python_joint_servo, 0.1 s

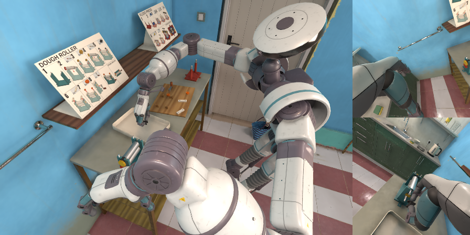R joints 113 44 -100 101 100 -45 -17, 712 -53 1001, -1 0 -100, 36 93 0, 6, tips 24 38 133, 27 73 136, 9 55 79. L joints 75 67 -10 99 69 -100 13, 656 565 1295, 0 0 -100, -100 0 0, 119, tips 21 14 152, 30 -130 154, 6 -130 154. Torso joints 487. Base. Camera 516 785 1796, 1 -75 -67, -100 -1 0
right.servo_j([1.972, 0.764, -1.740, 1.762, 1.739, -0.789, -0.290])
right.gripper.move(0.006)
right.move_thumb(0.024, 0.038, 0.133)
right.move_index(0.027, 0.073, 0.136)
right.move_middle(0.009, 0.055, 0.079)
left.servo_j([1.312, 1.171, -0.183, 1.732, 1.205, -1.745, 0.223])
left.gripper.move(0.119)
left.move_thumb(0.021, 0.014, 0.152)
left.move_index(0.030, -0.130, 0.154)
left.move_middle(0.006, -0.130, 0.154)
torso.move(0.487)
base.move(0.000, 0.000, 0.000)

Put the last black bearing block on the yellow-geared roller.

right.servo_j([1.983, 0.661, -1.745, 1.703, 1.682, -0.766, -0.174])
right.gripper.move(0.000)
right.move_thumb(0.025, 0.046, 0.130)
right.move_index(0.028, 0.066, 0.132)
left.servo_j([1.311, 1.171, -0.181, 1.733, 1.206, -1.744, 0.224])
